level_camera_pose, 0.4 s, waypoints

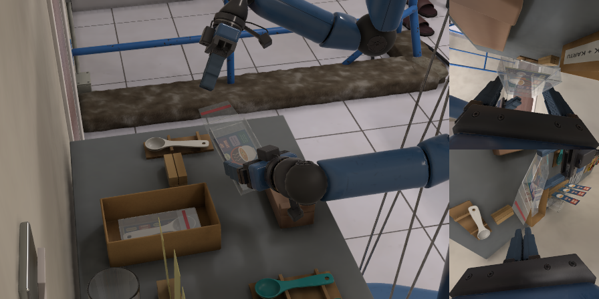R -46 822 1377, -33 67 -67, 23 -63 -74, 7. L 39 912 1214, -43 40 81, -88 0 -47, 82. Base. Camera 1025, -1 59 81, 100 1 0
R489706594467567433523437426007 L510728554457540581412500453082 B500500500

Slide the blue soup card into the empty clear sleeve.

R480713597480586453511455412047 L508729554455545577414500450080
